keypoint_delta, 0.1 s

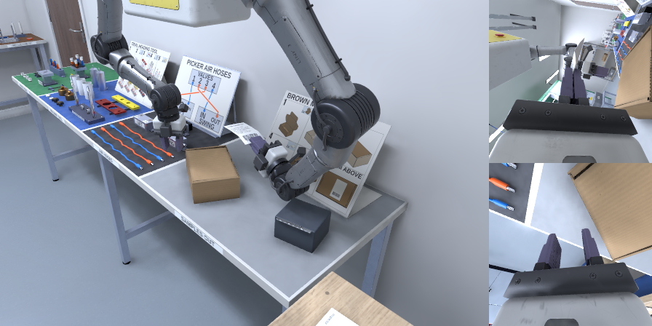R -240 552 1092, 2 100 7, 99 -1 -16, 38. L 35 471 956, -54 -37 76, -29 93 25, 0. Base. Camera 688, 0 49 87, 100 0 0

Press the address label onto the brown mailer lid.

R506496500508501472490499517 L504493559444503444442511448 B500500500
